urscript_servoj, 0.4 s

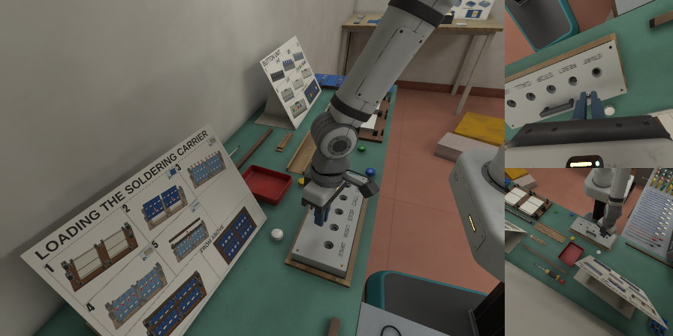R joints -22 33 122 0 25 -135, 472 169 885, 1 0 -100, 37 93 0, 8. Torso joints 539. Base. Camera 451 613 1370, 30 -73 -61, -94 -33 -6
servoj([-0.3902, 0.5705, 2.1210, -0.0054, 0.4419, -2.3639])
rq_move(237)
set_torso([0.539])
set_base([0.000, 0.000, 0.0000])

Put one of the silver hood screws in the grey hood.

servoj([-0.5673, 0.5506, 2.1696, -0.0027, 0.4196, -2.4586])
rq_move(254)
set_base([0.000, 0.000, -0.0001])
